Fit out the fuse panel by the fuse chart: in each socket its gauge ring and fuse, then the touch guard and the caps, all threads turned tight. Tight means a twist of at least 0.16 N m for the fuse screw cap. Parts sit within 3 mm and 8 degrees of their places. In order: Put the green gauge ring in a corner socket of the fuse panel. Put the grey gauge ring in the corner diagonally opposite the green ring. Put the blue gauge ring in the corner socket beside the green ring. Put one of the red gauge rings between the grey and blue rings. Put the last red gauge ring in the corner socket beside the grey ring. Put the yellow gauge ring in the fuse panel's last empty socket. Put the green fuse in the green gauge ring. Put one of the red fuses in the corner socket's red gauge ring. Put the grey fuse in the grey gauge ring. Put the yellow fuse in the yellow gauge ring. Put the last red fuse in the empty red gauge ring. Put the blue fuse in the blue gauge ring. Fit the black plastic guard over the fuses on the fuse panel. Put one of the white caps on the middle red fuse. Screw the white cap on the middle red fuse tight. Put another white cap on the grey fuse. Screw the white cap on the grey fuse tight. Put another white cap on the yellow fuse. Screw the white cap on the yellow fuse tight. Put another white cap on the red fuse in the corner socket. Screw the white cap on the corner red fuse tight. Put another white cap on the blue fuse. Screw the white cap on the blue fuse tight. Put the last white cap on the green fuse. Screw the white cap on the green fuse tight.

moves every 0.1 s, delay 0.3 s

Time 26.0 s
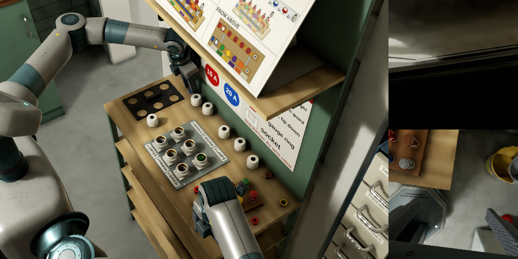C550 R507775376499600500554500416128e526716294 L493799547519597512554500416032e395728545

L499498500
L499491499
L498481497
L498470491
L497465482
L496468468
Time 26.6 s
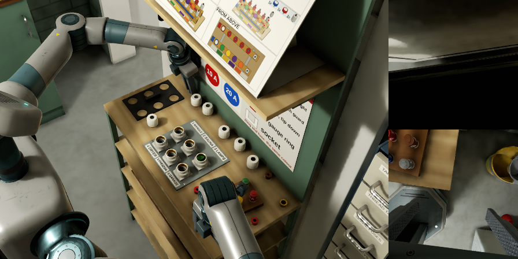C550 R507775376499600500554500416128e526716294 L494798547519597512554500416020e395727545

L495476454
L494486443
L494493437
L494498434
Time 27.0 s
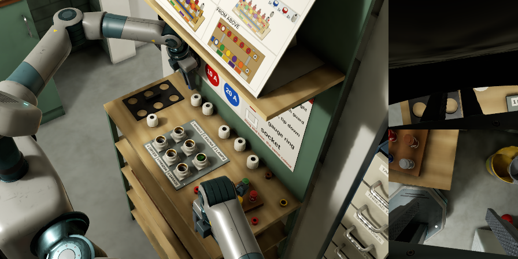C550 R507775376499600500554500416128e526716294 L493787539519597513554500416020e396721544

L494499433e521496492
L494500434e525496490
L493500434e526495489
L493500434
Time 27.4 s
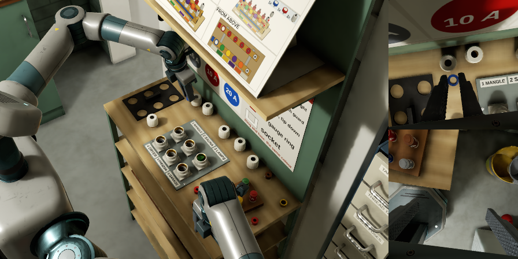C550 R507775376499600500554500416128e526716294 L491785521519597513554501416020e399720543

L493499434
L493499434
L494499434
L494500434
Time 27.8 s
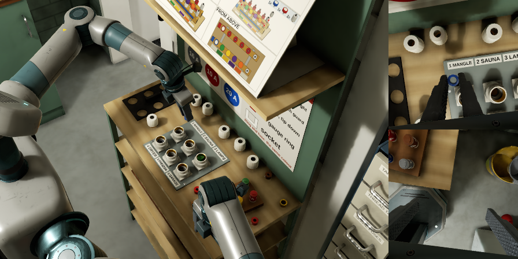C550 R507775376499600500554500416128e526716294 L489785498519597513554500416020e407718540

L493500434
L493500437
L494501443
L495503458
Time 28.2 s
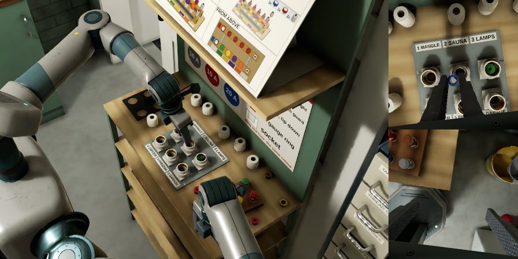C550 R507775376499600500554500416128e526716294 L488785476519597513554501416020e421717532

L496504472
L497503486
hold
hold
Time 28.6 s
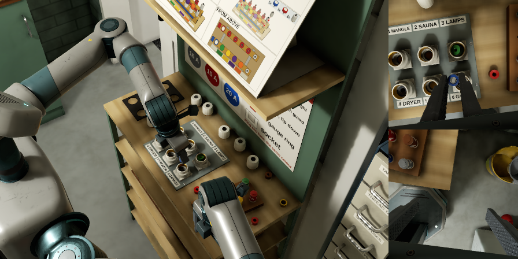C550 R507775376499600500554500416128e526716294 L486786455519597513554501416020e435717521

hold
L499504500
L499508500
L499509501
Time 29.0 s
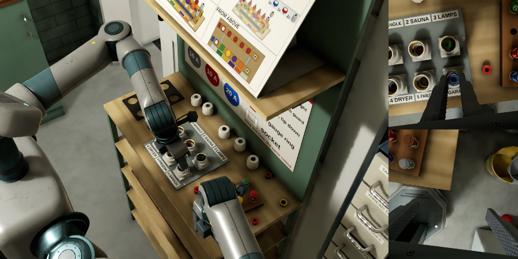C550 R507775376499600500554500416128e526715294 L486786452519597512554500416020e436717520

L499507501
hold
hold
hold
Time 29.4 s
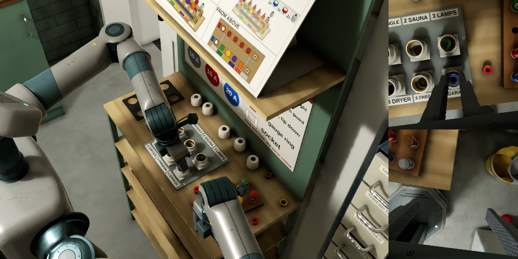C550 R507775376499600500554500416128e526716294 L486789452519597512554500416020e436719520

hold
L499499500500500500510
L499499500500500500504
hold
hold
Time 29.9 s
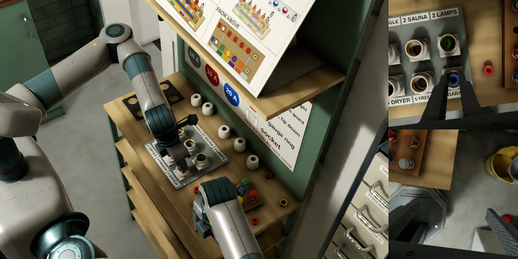C550 R507775376499600500554500416128e526716294 L486790452519597512554500416024e436720520

hold
hold
R498499500500500499460 L496495509499500500505
R498499500500500499460 L492490519499500501500
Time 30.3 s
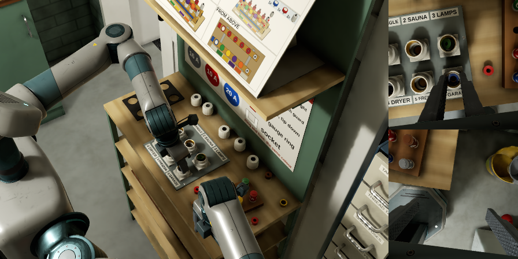C550 R507775376499600500554500416128e526716294 L486790452519597512554500416024e436720520

R498499501500500500460 L486490538498500502500e466493528
R498499501500500500460 L480492553498500504500
R499499501500500500460 L477496563497500505500
R500499502500500500482 L476498566497500505500
R507501508 L476499567497500505500
